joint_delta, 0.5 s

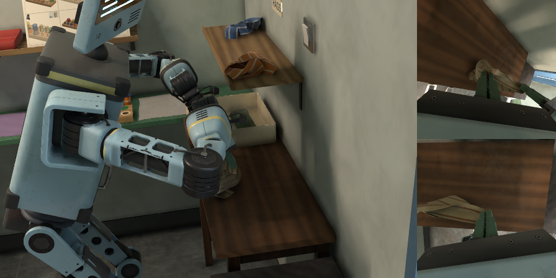R joints 99 35 -81 122 -118 90 70, 455 -97 149, 30 8 -95, 26 -97 0, 2. L joints 90 46 -78 133 -130 71 104, 442 89 155, 44 -39 -81, 17 -85 50, 2. Torso joints 433. Base. Camera 252 -1578 994, 8 89 -45, 99 -13 -8

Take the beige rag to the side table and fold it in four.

R580520568592655594583499 L614471570541744587436501 T499 B500500500
